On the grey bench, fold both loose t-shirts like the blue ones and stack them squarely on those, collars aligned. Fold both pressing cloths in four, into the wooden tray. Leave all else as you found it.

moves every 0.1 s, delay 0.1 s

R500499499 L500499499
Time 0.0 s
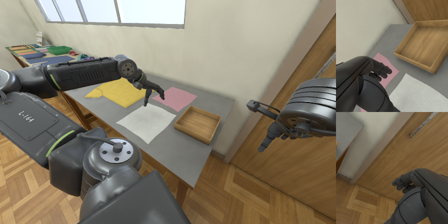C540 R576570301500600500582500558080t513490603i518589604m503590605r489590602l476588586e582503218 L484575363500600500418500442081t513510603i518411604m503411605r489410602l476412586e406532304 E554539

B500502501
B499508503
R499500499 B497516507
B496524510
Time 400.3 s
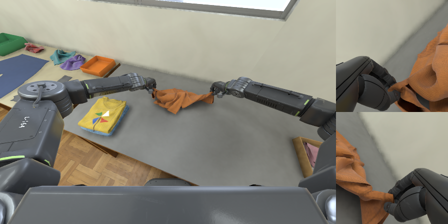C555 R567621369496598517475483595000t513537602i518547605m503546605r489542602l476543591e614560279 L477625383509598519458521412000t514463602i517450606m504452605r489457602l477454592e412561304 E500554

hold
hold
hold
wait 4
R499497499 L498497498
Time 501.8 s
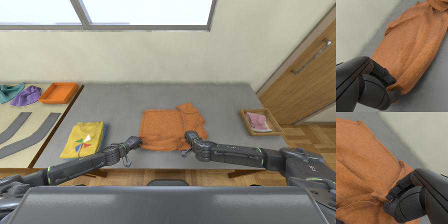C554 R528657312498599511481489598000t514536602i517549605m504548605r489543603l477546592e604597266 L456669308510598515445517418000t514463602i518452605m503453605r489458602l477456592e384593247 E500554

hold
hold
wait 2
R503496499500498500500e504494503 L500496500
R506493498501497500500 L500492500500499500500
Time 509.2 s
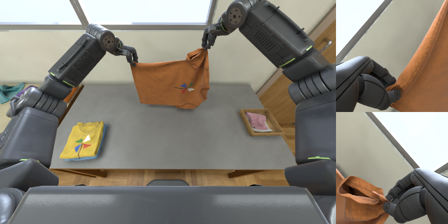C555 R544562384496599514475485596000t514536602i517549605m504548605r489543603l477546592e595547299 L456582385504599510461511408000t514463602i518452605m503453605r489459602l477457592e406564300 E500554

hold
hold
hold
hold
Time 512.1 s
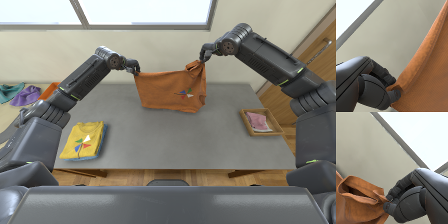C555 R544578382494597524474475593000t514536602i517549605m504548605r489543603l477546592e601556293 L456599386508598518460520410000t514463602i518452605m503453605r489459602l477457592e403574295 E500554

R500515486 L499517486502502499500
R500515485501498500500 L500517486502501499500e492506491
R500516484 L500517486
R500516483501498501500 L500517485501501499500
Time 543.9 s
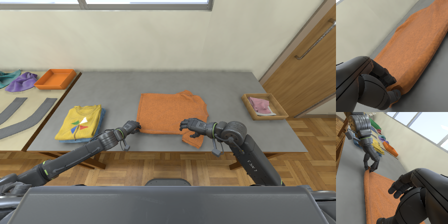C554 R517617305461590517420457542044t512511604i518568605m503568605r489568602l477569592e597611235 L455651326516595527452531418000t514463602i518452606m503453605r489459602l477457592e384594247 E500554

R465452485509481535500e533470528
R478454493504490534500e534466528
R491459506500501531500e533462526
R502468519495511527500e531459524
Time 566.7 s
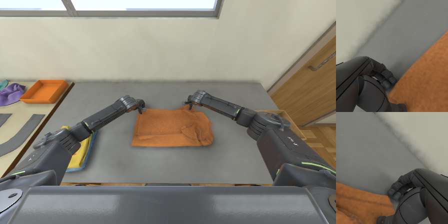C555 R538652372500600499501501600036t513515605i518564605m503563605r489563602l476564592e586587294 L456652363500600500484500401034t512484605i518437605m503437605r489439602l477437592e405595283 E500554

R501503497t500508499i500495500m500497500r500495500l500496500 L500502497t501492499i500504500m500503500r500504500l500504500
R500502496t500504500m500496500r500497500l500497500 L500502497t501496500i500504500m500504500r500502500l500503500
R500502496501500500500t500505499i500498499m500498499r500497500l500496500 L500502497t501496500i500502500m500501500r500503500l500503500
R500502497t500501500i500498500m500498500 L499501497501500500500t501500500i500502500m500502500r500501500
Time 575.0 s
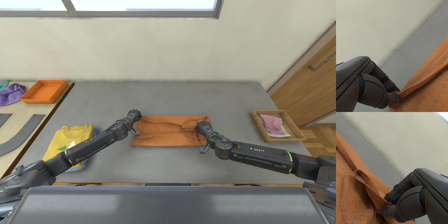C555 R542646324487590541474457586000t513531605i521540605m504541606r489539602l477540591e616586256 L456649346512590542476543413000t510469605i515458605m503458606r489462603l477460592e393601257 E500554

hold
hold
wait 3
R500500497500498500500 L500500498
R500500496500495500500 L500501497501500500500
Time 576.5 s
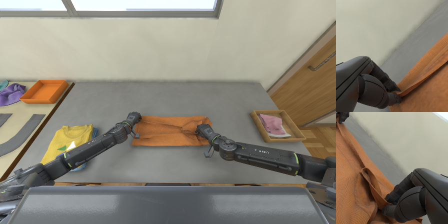C554 R542648320484592535460462583000t511531605i518541605m503542605r489542602l476543592e619581256 L456650344511591539475540412000t511469605i517458605m503457606r489458603l477458591e391599258 E500554

R501499496486500493500t501497500i499510499m501508500r501507500l500507500 L499499495482500505500t502501499i501492500m500493500r501493500l500494500
R501499495486500493500t501499500i499505499m500502500r500502500l500502500 L499498495482500505500t502499499i502492499m500499500r501499500
R501498495486500493500t500493500i500507500m500506500r500507500l500507500 L499498495482500505500t501506499i501489497m500494500r500494500l501494500
R501498495486500493500t500498500i500501500m500501500r500503500l500503500 L499498496482500505500t500502500i500497499m500499500r500498500l500497500
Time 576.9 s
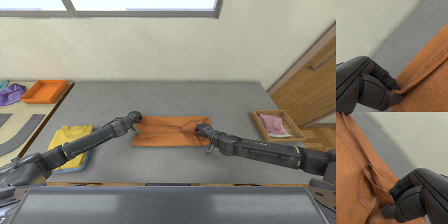C555 R543648319490597522459476588007t513530605i518550605m503550605r490549602l476550592e619579259 L456650342506597523474523406005t513469604i518452606m503452605r490452603l477451592e390595263 E500554

R501498496486500493500t500493500i500505500m500506500r500507500l500507500 L500497496482500505500t499507500i499496500m500494500r500493500l500493500
R500498496486499493500t500498500i500501500m500502500r500502500l500502500 L500497497482500505500i499498501m500495500
R500498496486499494500t500493500i500507500m500507500r500507500l500507500 L500496497482500505500t500510500i500492501m500490500r500492500l500491500
R500497496487500494500t500492500i500508500m500508500r500508500l500508500 L499496496483500504500t500509500i500492500m500491500r500491500l500491500
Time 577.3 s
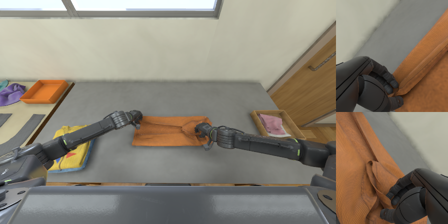C555 R544648317498600504457496590017t513524605i518554605m503555605r489555602l476557592e618576265 L455650340500600500473500404018t512476604i518445605m503446605r490445603l477443592e392591271 E500554

R501498494491500496500e497493512 L500497494488501503500i500493500
R501498492495500497500 L499498492
R501499490 L499499491
R501499489 L499499490
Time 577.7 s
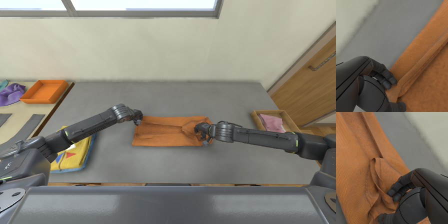C555 R544647315503600494457506590032t512517605i518562605m503562605r489563602l476564592e617574267 L455649338496599487473487405033t512483604i518438605m503438605r489437603l477436592e392590273 E500554

R501500489 L499499490
R501500490 L499499490
R501500490 L499500490
R501499490 L499500490
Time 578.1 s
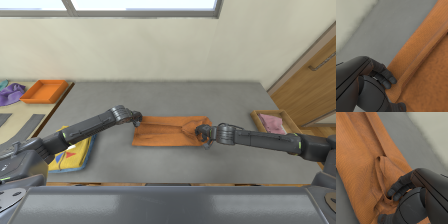C555 R544647312503600494457507590033t512517605i518562605m503562605r489563602l476564592e618574266 L454649335496599487473486405034t512484604i518437605m503438605r489437603l477435592e391590272 E500554

R501499489 L499500490
R501499490t500498500i500501500m500501500r500501500l501502500 L499498491t500501500i500499500m500498500r500499500l500499500
R500496492 L499494493
R501492496i500502500m500502500r500502500 L499489496t500503500i500497500m500497500r500497500l500497500e496492501
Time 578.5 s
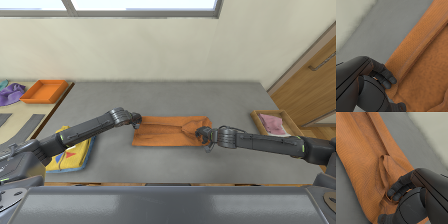C555 R545647308503600494457507590034t512516605i518563605m503563605r489563602l477565592e619573264 L454649332496599487473486405035t512484604i518437605m503437605r489436603l477435592e390589270 E500554

R501486499t500498500i500502500m500502500r500502500l500502500 L499483498
R501483500i500502500m500502500r500502500 L498480499t500503500i500497500m500498500r500497500l500497500
R502481500t500496500i500503500m500503500r500503500l500503500 L497479499500501500500t500503500i500497500m500498500r500497500l500497500
R503480501t500498500i500502500m500502500r500502500l500501500 L496479499501504499500m500498500
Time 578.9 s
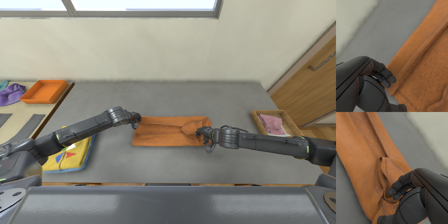C555 R545643308503600494457507590038t512514605i518565605m503565605r489565602l477568592e620571263 L454644332496599487473486405041t512487604i518434605m503434605r489433603l477432592e388586271 E500554

R506479502501497501500t500497500i500503500m500502500r500503500l500502500 L493480498503508498500
R510480504502493502500m500502500 L491481497504512498500t500502500m500498500
R516480507503490502500 L487482496505515497500m500499500l500499500
R522481510503489502500i500501500l500501500 L485483494505517497500i500499500r500499500
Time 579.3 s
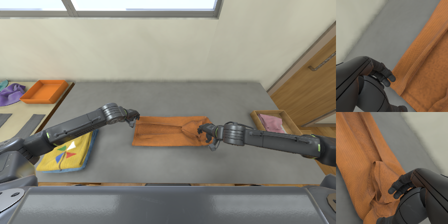C555 R547636309502600495453505588044t512511605i518568605m503568605r489569602l477570592e623566259 L451638331497599490464490407045t512489604i518432605m503432605r489432603l477430592e384581268 E500554

R530481514503489502500 L482485493505517497500
R535482517503489503500t501499500i500501500m500501500r500501500l500501500 L479487492505517497500m500499500
R540484520504489503500 L477489492505516497500
R542485521504490503500t500499500 L476491492505515497500i500499500l500499500
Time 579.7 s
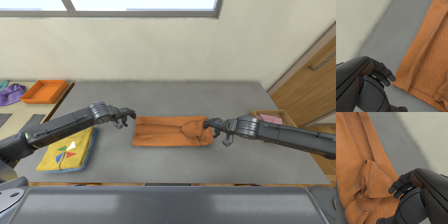C555 R557631314500600498442502581046t513510605i518569605m503569605r489569602l477571592e626559252 L445633330499600497446496416046t512490604i518431605m503431605r489431603l476429592e377573262 E500554

R543487522504491502500 L476493492505514497500
R542489521503492502500 L477495492504513497500
R538491519503492502500 L479496493503511497500
R532493516 L482498494503509498500
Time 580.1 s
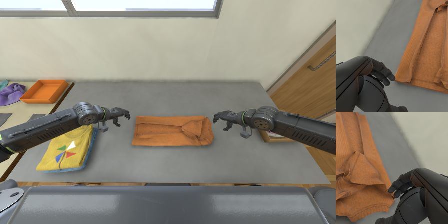C554 R569627320498600502435497576047t513510605i518569605m503569605r489570602l477571592e627556248 L439631328502600502434502425047t512490604i518431605m503431605r489431603l476428592e374567257 E500554

R521495511502496501500 L488499496
R511497505
L497499498500501500500
hold
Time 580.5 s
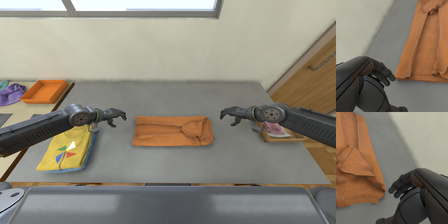C555 R578625325496600504431495572047t512510605i518569605m503569605r489570602l477571592e628555246 L434630327504600504429505430047t512490604i518431605m503431605r489431603l476428592e373564254 E500554

hold
L500500499
B500504500
B500516500
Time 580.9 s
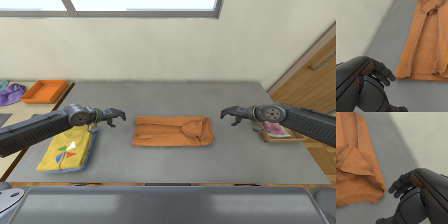C555 R578625325496600504430495572047t512510605i518569605m503569605r489570602l477571592e628555246 L434630327504600504428505430047t512490604i518431605m503431605r489431603l476428592e373564253 E500554

B500528500
B500532501
B500525501
hold
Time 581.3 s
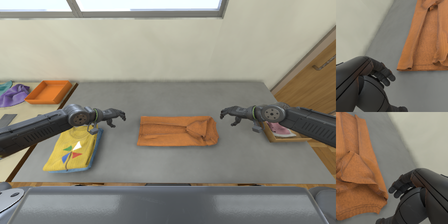C555 R578625325496600504430495572047t512510605i518569605m503569605r489570602l477571592e627555246 L434631326504600504428505430047t512490604i518430605m503431605r489431603l476428592e372564253 E500554

hold
R509503499
hold
hold
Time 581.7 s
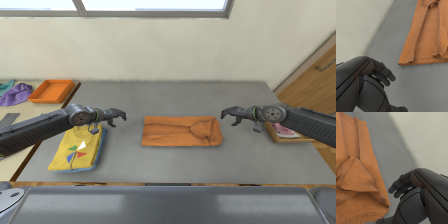C555 R578625325496600504431494572047t512510605i518569605m503569605r489570602l477571592e627554246 L434630327503600504428505431047t512490604i518430605m503431605r489431603l476428592e372564254 E500554

hold
hold
hold
hold
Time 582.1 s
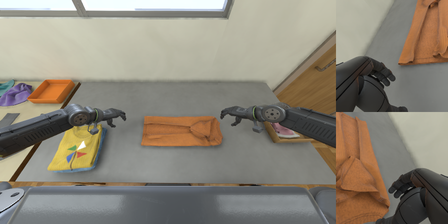C555 R578625325496600504430495572047t512510605i518569605m503569605r489570602l477571592e628555246 L434630327504600504428505430047t512490604i518430605m503431605r489431603l476428592e373564254 E500554

R494500501500499500500 L502499497500501500500
R485499504500497500500 L503500495500503500500
R476499506500496499500 L504500493500504500500
R471499508500495499500 L506500493500505500500
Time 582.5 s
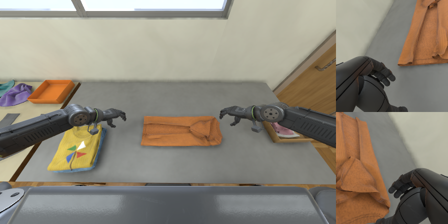C554 R575625326496600504429495570047t512510605i518569605m503569605r489570602l477571592e627556249 L434630326504600504427505432047t512490604i518430605m503431605r489431603l476428592e372564254 E500554

R467500509500494499500 L507500492500506500500
R464500509500493500500 L509500491500506500500
R461500510500493500500 L509501490500507499500
R458500510500493500500 L510501489500507499500
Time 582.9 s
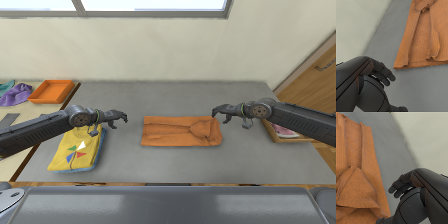C555 R566625328497600503425496566047t512510605i518569605m503569605r489570602l477571592e625558255 L436631324504600503423505436047t512490604i518430605m503431605r489431603l476428592e373564253 E500554

R455500511500492499500 L511501489500508499500
R453500511500491499500 L512501489501509500500
R451501511500491499500e478511540 L513502489500509500500
R450501511500491500500e475509541 L514503489500509500500
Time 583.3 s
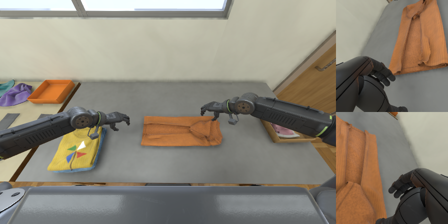C555 R552626332498600502419497559047t512510605i518569605m503569605r489570602l477571592e621562267 L440631320505600503418506443047t512490604i518430605m503431605r489431603l476428592e373564254 E500554

R448502511500490500500 L514504490500509499500
R447502511500490499500 L515504490500510499500
R447503510500490499500 L516504490500510499500
R447503509500490499500 L516505490500510500500
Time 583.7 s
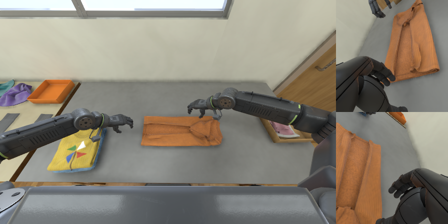C555 R535626336498600501413498550047t512510605i518569605m503569605r489570602l477571592e612565280 L445632317505600503413506452047t512490604i518430605m503431605r489431603l476428592e373566255 E500554

R446503508500490499500 L517505490500510500500
R446503508500490499500 L518506491501510500500
R447504507500490500500e457508531 L518506491500510500500
R448505506500490500500e456505529 L518506492500510499500
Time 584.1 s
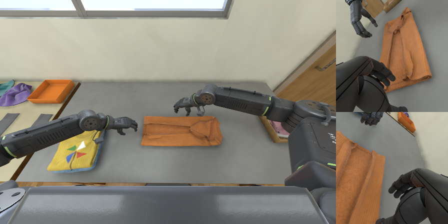C555 R517628340500600500408500540047t512510605i518569605m503569605r489570602l477571592e600569292 L450634314506600502408506462047t512490604i518430605m503431605r489431603l476428592e375569257 E500554

R449507505500490499500e454506526 L517506493500510499500
R451509505500490499500e454508522 L517506493500509499500
R453513504500490499500 L517507494500509500500
R455516504500491499500 L517508495500509500500
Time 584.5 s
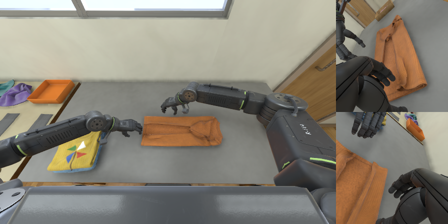C555 R500630342501600499404501529047t512510605i518569605m503569605r489570602l477571592e585571301 L456637312507600502404507473047t512490604i518430605m503431605r489431603l476428592e377573260 E500554

R457518503501492499500 L517510495500509500500
R459519503501492499500 L516512496500508500500
R462520502501492499500 L516513496501508499500
R465520501500493499500 L515513497501507499500
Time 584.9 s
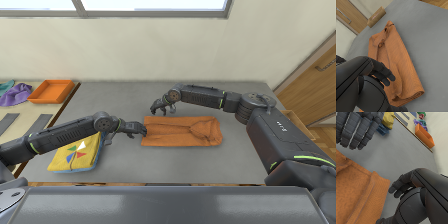C555 R485636344502600499402502519047t512510605i518569605m503569605r489570602l477571592e570575305 L461640310507600501402507483047t512490604i518430605m503431605r489431603l476428592e380577263 E500554

R469519501501494499500 L515513496500506500500
R472518500500494500500 L514512497500506500500
R476515500501495500500 L512511497500505500500
R479513500501496500500 L510509498500504500500
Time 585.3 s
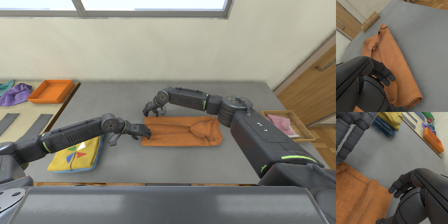C555 R473643345504600499401504510047t512510605i518569605m503569605r489570602l477571592e554580306 L466645309508600500401508491047t512490604i518430605m503431605r489431603l476428592e384583266 E500554

R487508499 L507506498500503500500
hold
R499501499500499500500
R501500499
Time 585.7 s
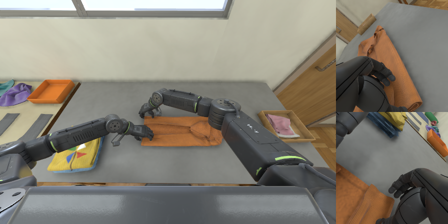C555 R469646345504600500400504507047t512510605i518569605m503569605r489570602l477571592e549582305 L468647309508600500400508495047t512490604i518430605m503431605r489431603l476428592e386584267 E500554

hold
hold
R500501499 L500501499
R499504499 L500504499
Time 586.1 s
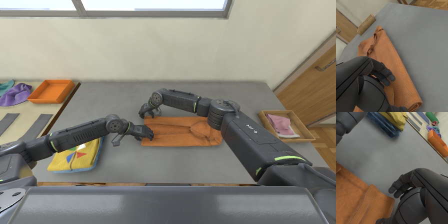C555 R469647345504600499400504506047t512510605i518569605m503569605r489570602l477571592e548582305 L468647309508600500400508495047t512490604i518430605m503431605r489431603l476428592e385584267 E500554

R498507499 L499506498
R497509499 L499508498
R497510499 L498509498
R497510499 L498509498501500501500
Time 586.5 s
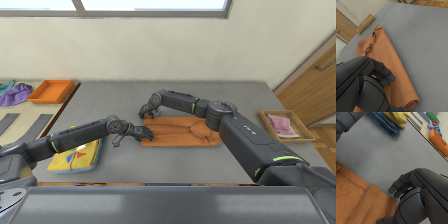C555 R467649345504600499400504506047t512510605i518569605m503569605r489570602l477571592e546583304 L468650309508600500400508495047t512490604i518430605m503431605r489431603l476428592e386585267 E500554

R497509499 L499508498
R498508498r500498500l500499500 L499507498t500499500i500502500m500502500r500501500l500502500
Rt500506499i500497500m500498499r500494500l500494500 L501504498t501495500i500503500m500501500r500505500l500506500
R502502499t500502500i500498500m500498500r500498500l500499500 L502502499t500497500i500502500m500502500r500502500l500502500
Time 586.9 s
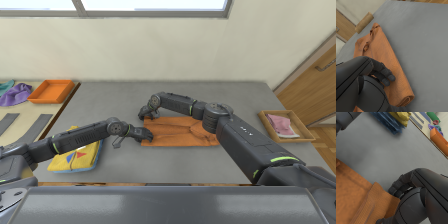C555 R466652345504600499400504506047t512509605i518569605m503569605r489569602l477570592e544585303 L467652308507600501400507495046t512490604i518431605m503431605r489431603l476429592e386586266 E500554

R503501499t501503500i500498500r500495500l500496499 L503501499t500497500r500505500l500505500
R504501499t501509499i500495500m500497500r500496500l500496499 L503501500t501491499i500505500m501503500r500504500
R504501499t502516497i500491499m500495499 L504501500t501484497i500509499m501505499
R505501499t502519497i500490499m500494499r500497500l500497500e504498501 Lt501482497i500510499m500505499r500503500l500503500
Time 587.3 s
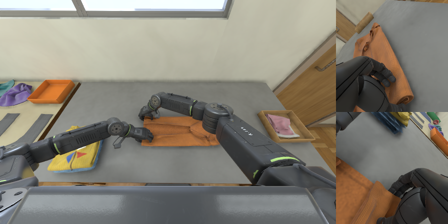C555 R467652345504600499400504506036t512516604i518563605m503565605r489562602l477564591e544585303 L468652309507600501400507495032t513480603i518436605m503434605r489437603l476435592e386586267 E500554

R504500499501500501500t502517497i500491499m500494499r500496500l500496500 L504500499t501487497i500509499m500506500r500504500l500504500
R504500499t501512498i500493499m500494500r500495500l500495500 L503500499t501491498i500507499m500506500r500505500l500505500
R503500499500500502500t500509498i500494499m500494500r500494500l500494500 L503500499500500500500t500494499i500507499m500506500r500505500l501505500
R504500499500500502500t500507498i500495499m500494499r500495500l500495500 L503500499t500495499i500506499m500505500r500505500l501505500
